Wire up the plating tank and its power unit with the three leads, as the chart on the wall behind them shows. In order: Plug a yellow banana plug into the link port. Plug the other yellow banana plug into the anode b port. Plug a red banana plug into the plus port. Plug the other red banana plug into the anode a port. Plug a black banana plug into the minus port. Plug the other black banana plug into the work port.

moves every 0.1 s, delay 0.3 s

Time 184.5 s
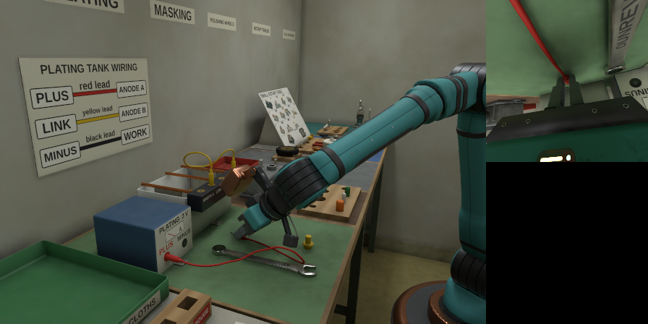C516 R498601447447572545435500424010

R501476501507492496500
R500468501514483491500
R500468500521475487500
R499473500526469483500
R498477500529466481500
R498479501530465481500
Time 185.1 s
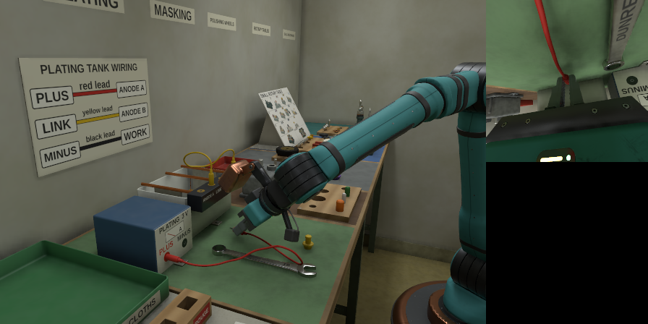C516 R498597447446571546440506420010

R498479501531464481500
R498479500531464481500
R498479500531464481500
R497479500531464481500
R497480500530464481500
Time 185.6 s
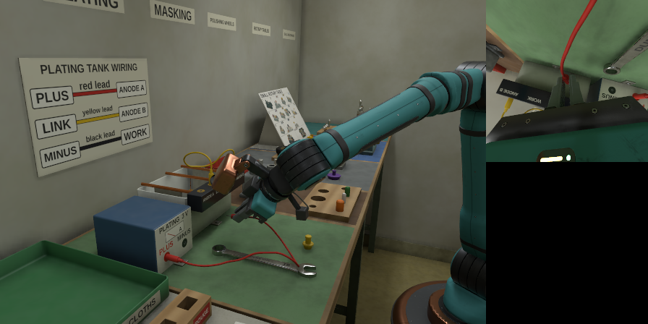C516 R497588447443568547483546413010

R496479500530464481500
R496480500530465480500
R496480499531465480500
R496480499531465480500
R495481499531464481500
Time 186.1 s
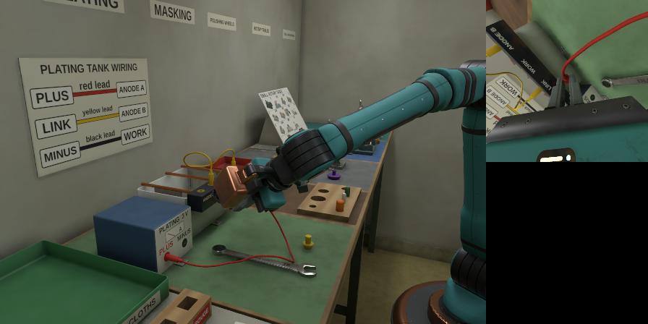C516 R496581447438564545533574441010

R495481500531464481500
R495481500531464481500
R496481500531464480500
R496480499531464480500
R496480499531464480500
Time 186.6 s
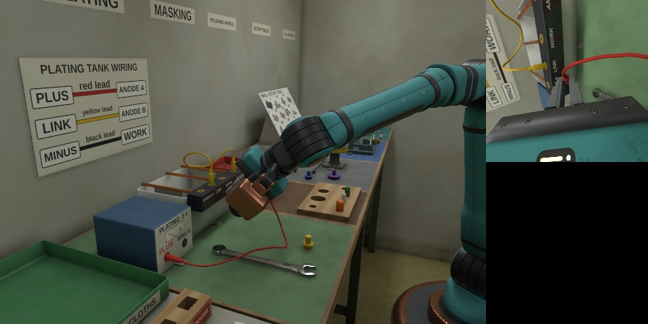C516 R494575447434563541568573496010

R496481499530464480500
R495481499530464480500
R495481500531464480500
R492479500530465481500
R481470500525472485500
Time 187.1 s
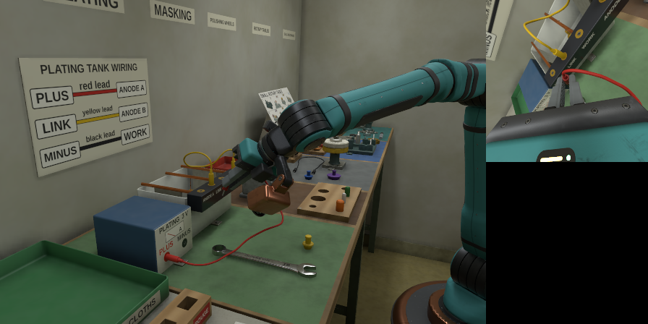C516 R491568446433565536572544554010

R470465500518479489500
R465479501
R467499501505494497500
R477514501
R488518501
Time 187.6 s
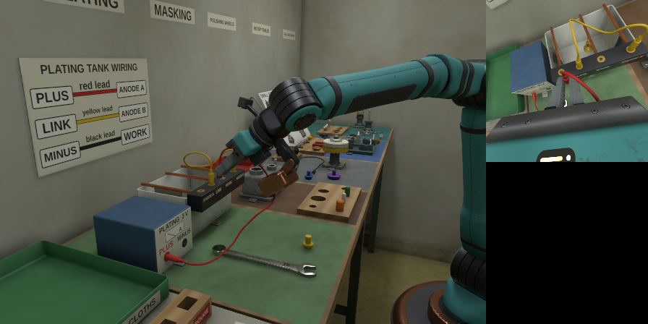C516 R487560446435569532548505588010

R496514501
R500510501
hold
R501503500
R501501500
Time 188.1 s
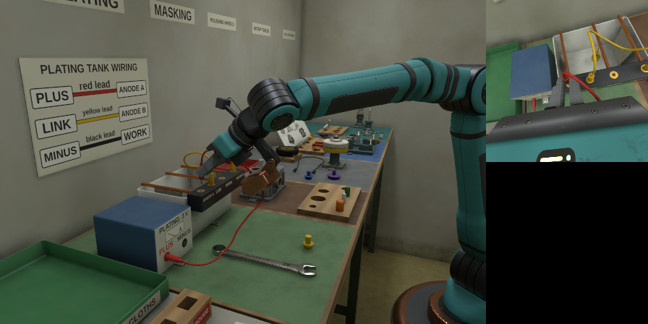C516 R477562446435569531543500590010

hold
hold
hold
hold
R500500501
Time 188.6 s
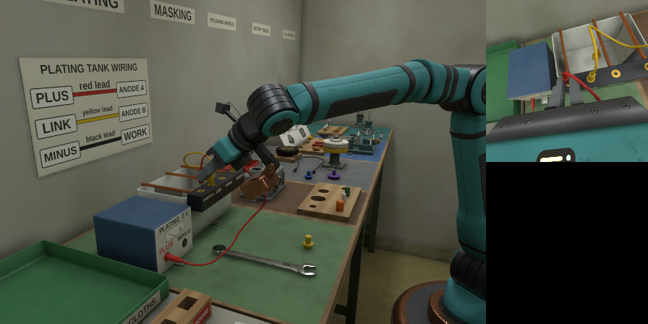C516 R477564446435569531543500590010

R499501502
R499504502500500499500
R500505502
R501506501
R501506501
R501506500
R501507500
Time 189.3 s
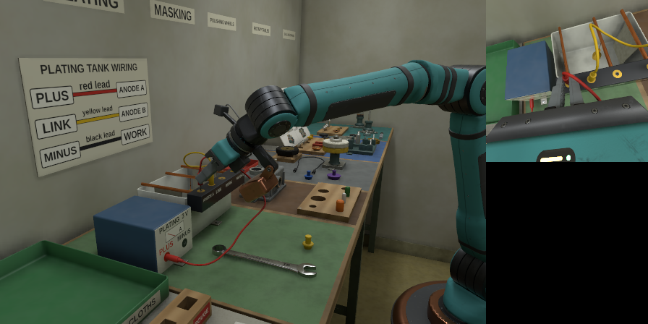C516 R477566447436570531543499590010

R501508500
R501509500
R501509501
R501511501
R500513501
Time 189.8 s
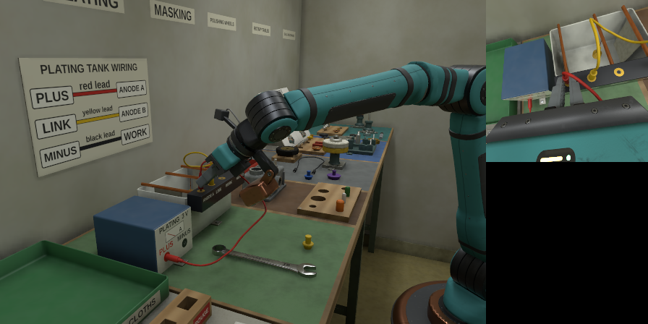C516 R477568447435569532543499590010

R500515501
R500515501
R500515501
R500518501
R501499500500500500500
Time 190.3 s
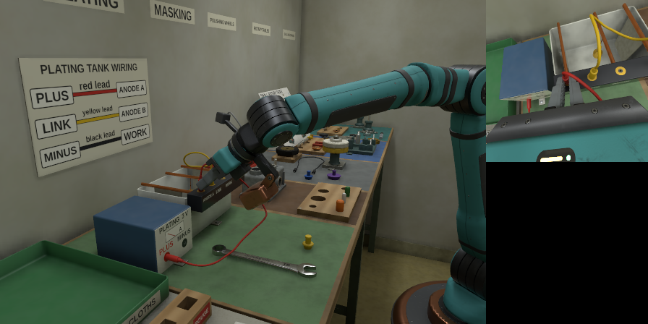C516 R477569447434568532543500590010

R501499501499500498500
hold
R501498501
hold
hold
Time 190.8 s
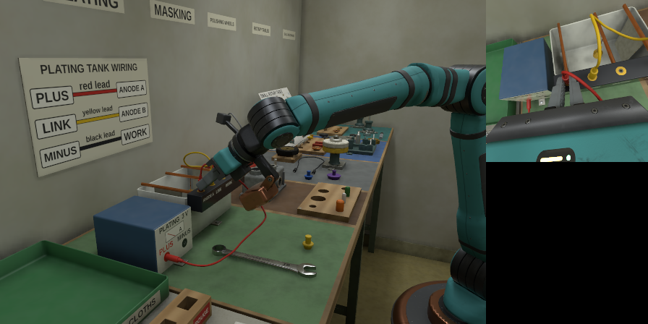C516 R477570447434568532543500590010

R501498501500500499500
hold
hold
hold
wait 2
R501498500500500500520
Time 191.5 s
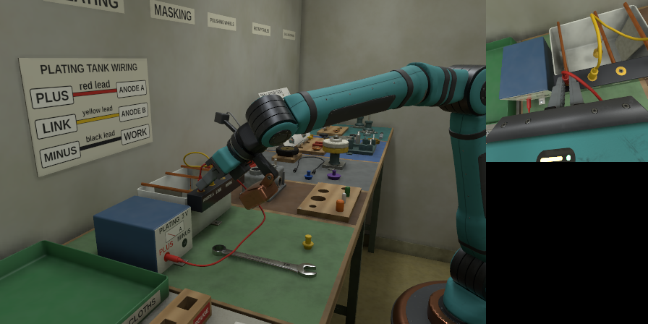C516 R477570447435569531543500590010

hold
hold
hold
R504496500
R512485496
R522471492499501499500
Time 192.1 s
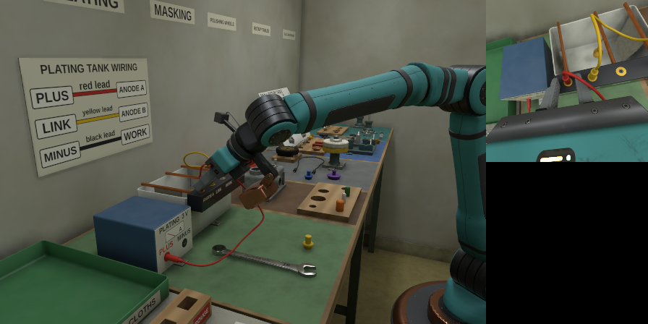C516 R477569447435569531543500590030

R535453487497503499500
R546443488494506497500
R554444505490510496500
R558453528486514494500
R556468553482517493500
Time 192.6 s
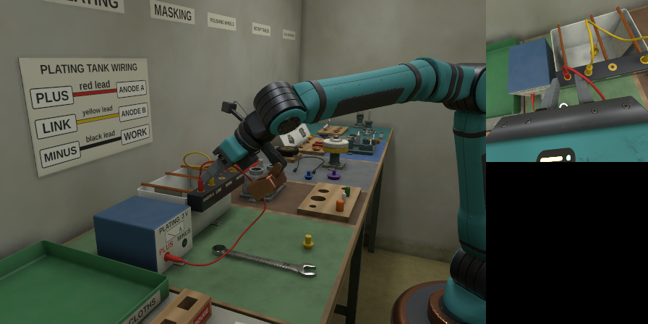C516 R483562444436570531544500590030

R552481569480519492500
R549492577479520491500
R546499581479520491500
R544504582480520491500
R541508583480520491500
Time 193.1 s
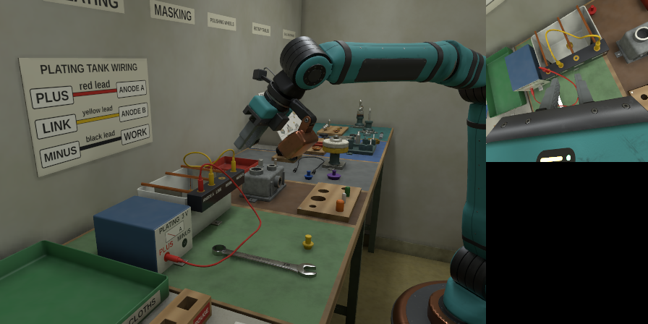C516 R502547458447580527560513579030

R539511584480520491500
R537515584480520491500
R536518584480520491500
R535519583480521491500
R534520583480521491500
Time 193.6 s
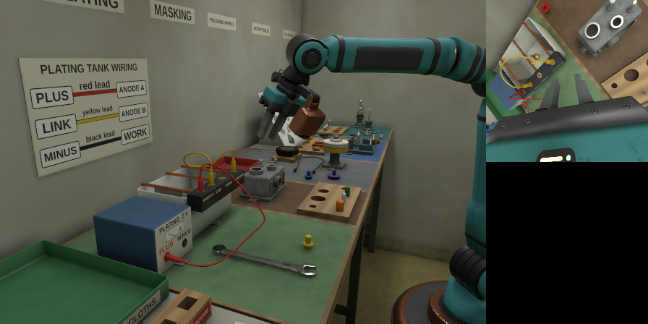C516 R518550488463591516580523556030

R533521583480521491500
R532521583480520492500
R532521583480520492500
R532521583480520492500
R532521583480520491500
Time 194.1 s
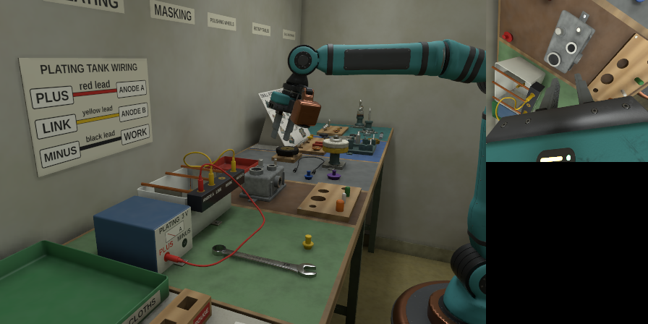C516 R530558519475597498593524526030

R531522583480520491500
R530523582480520491500
R529524582480520491500
R528526581480520491500
R527531579482518492500
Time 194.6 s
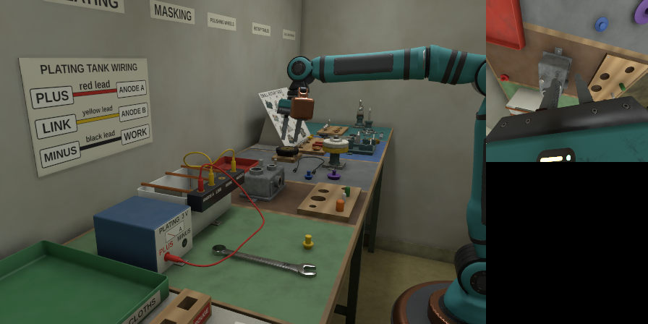C516 R541566549483596478598517496030

R524537572485516493500
R519543554489511495500
R512545534494507497500
R506539515
R503529504
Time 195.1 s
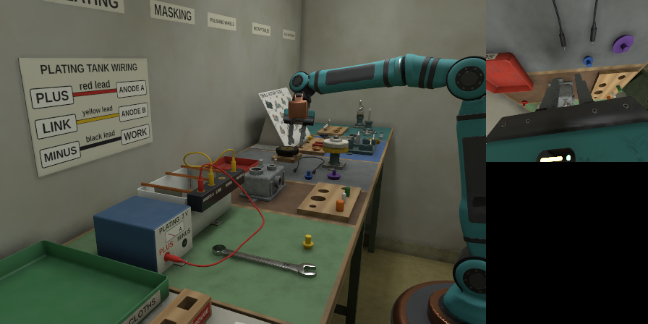C516 R551577579484590459595503470030

R501519499
R500511498
R500506498500500500500
hold
hold
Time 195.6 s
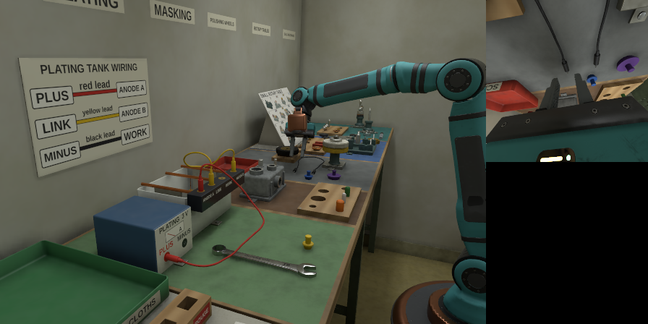C516 R553590585484588456594500466030

hold
hold
hold
hold
R499499498
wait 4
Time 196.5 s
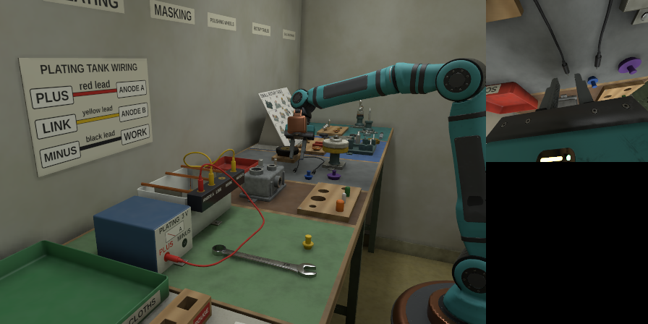C516 R553591584484588456594499466030

R499511494
R497523490
R497530489500499500500
R498528491
R499520494
R500512496
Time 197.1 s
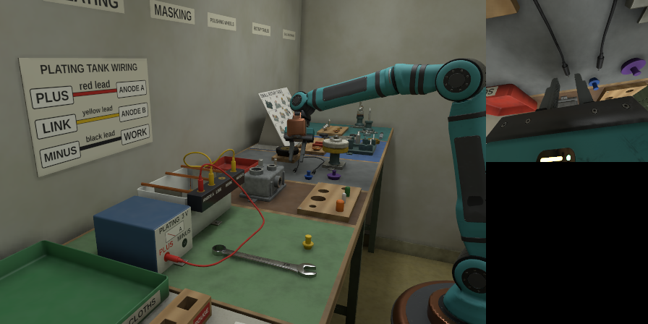C516 R552595583484588456594499466030

R500506498
hold
hold
R501500499501500500470
hold
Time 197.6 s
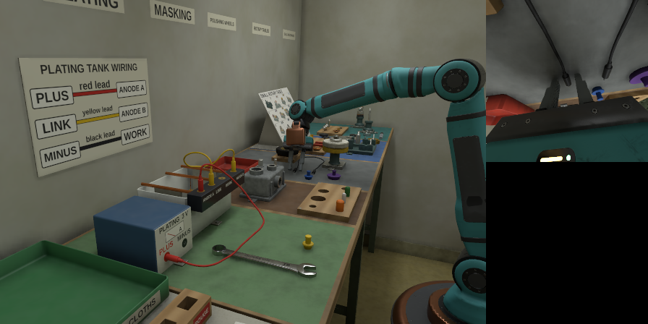C516 R552602581485588456594499467030

hold
R501500499500500500500
hold
hold
hold
R500484499
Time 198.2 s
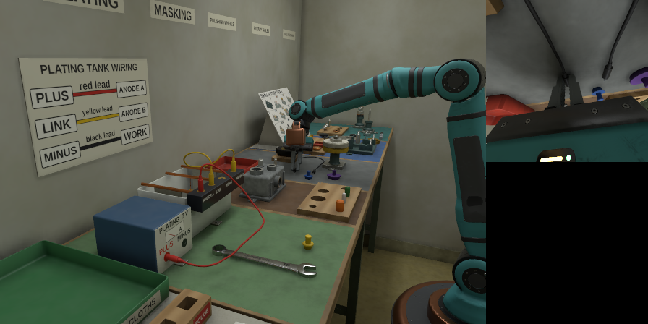C516 R552602581484588456594500466010

R500466499
R500441499500503500500
R499423498500506501500
R498411498499512501500
R496406498499518502500
R495403498498523502500
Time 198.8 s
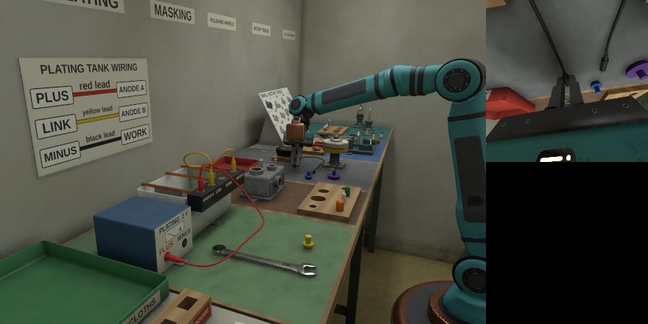C516 R551595581484588456594500466010

R494401498498526503500
R493401498498527503500
R492401498498528503500
R492401498498528503500
R492402498498528503500
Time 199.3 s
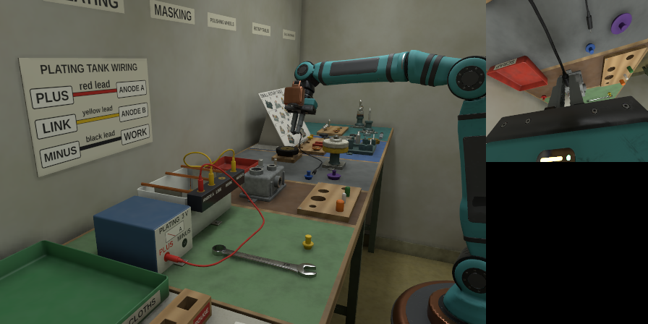C516 R550562581474588459585500447010

R493401498498528503500
R493401498498528503500
R493401498498528503500
R493402498498527503500
R493406498498525503500
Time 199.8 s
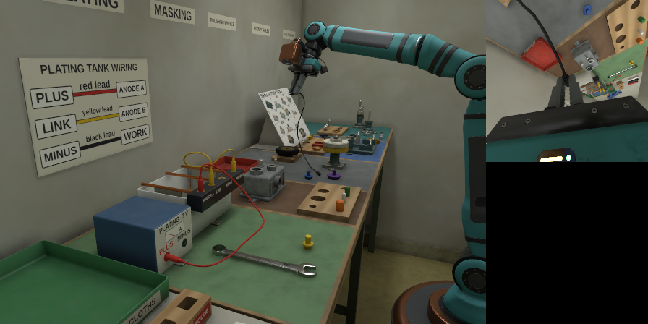C516 R547526581459586470561501421010

R494413498499521503500
R496429498499515502500
R497446499499510501500
R498466499
R499482499
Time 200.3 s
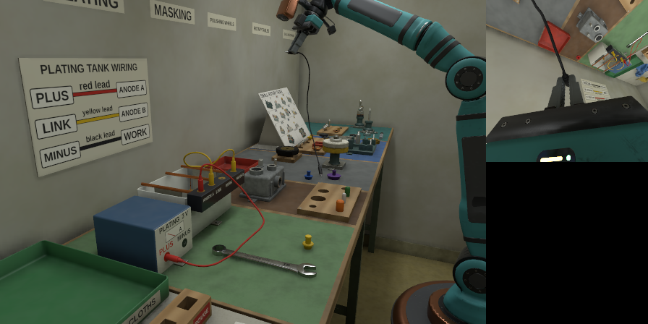C516 R544490580448584483531501405010

hold
hold
hold
hold
hold
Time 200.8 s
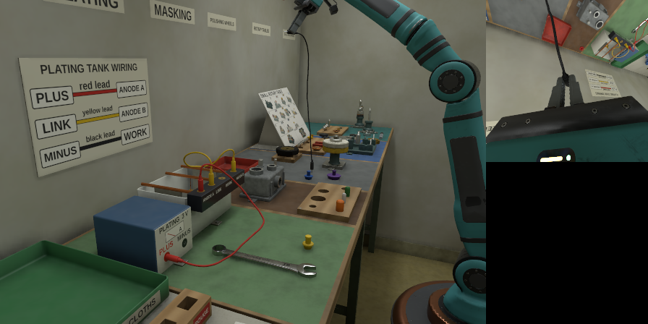C516 R543477580446583487523500403010

hold
hold
hold
hold
hold
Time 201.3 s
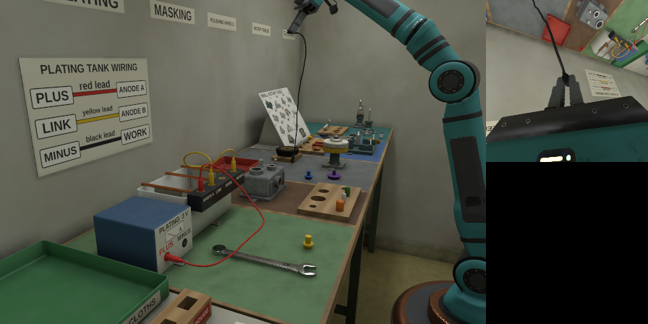C516 R543476580446583487523500403010

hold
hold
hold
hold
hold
